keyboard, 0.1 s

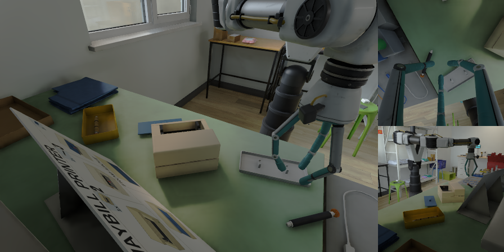R 239 316 280, -1 100 -2, -11 2 99, 39, tips 0 -26 199, 22 13 200, -23 13 200. Camera 455, 1 58 81, 100 -2 0

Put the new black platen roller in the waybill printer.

> d12 f20 s7 q2
